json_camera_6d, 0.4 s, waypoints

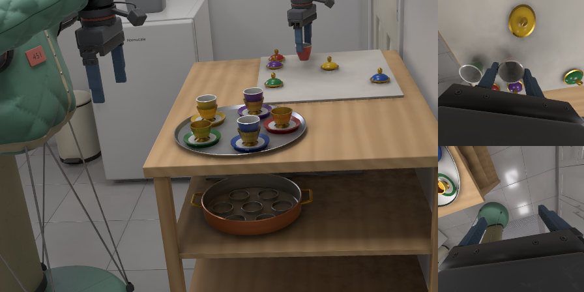R -208 -115 1193, 9 91 39, -20 41 -89, 110. L 266 -315 1960, 9 91 40, -51 39 -77, 53. Base. Camera 594, -9 -91 -40
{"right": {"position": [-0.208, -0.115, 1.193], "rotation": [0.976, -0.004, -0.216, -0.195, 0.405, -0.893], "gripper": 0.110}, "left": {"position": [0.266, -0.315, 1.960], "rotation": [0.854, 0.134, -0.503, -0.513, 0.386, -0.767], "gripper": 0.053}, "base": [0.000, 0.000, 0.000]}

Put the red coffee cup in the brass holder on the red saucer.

{"right": {"position": [-0.209, -0.114, 1.192], "rotation": [0.976, -0.005, -0.216, -0.195, 0.406, -0.893], "gripper": 0.110}, "left": {"position": [0.245, -0.318, 1.876], "rotation": [0.854, 0.136, -0.503, -0.513, 0.387, -0.766], "gripper": 0.043}, "base": [0.000, 0.000, 0.000]}
